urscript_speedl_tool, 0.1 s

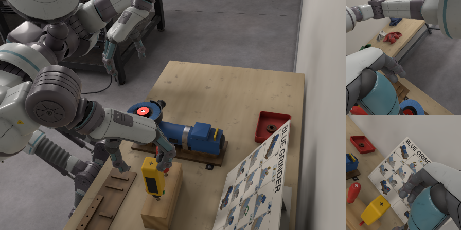R -120 538 473, 0 100 0, 100 0 10, 63, tips 21 16 153, 34 99 155, 10 100 155. L -194 520 882, -2 100 0, 70 1 71, 99, tips 21 2 153, 34 -118 155, 9 -118 155. Base. Camera 817, -6 65 76, 100 9 0

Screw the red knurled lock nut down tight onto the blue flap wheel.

halt
